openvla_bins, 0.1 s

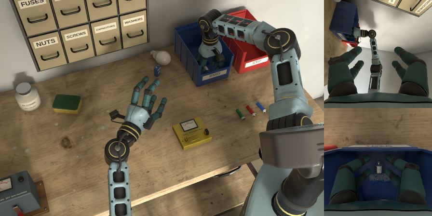R 190 -160 1413, 9 65 75, -93 33 -18, 31, tips 19 -23 131, 19 23 131, -19 23 131, -19 -24 131. L -21 -49 1050, 45 -77 44, -25 -59 -77, 69, tips 19 43 131, 19 -43 131, -19 -43 131, -19 43 131. Camera 1060, 1 -62 -79

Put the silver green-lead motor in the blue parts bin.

128 119 116 128 128 128 71 128 128 128 128 128 128 128 128 128 128 128 128 128 128 128 128 128 128 159 128 128 128 128 128 128 128 128 128 128 128 128
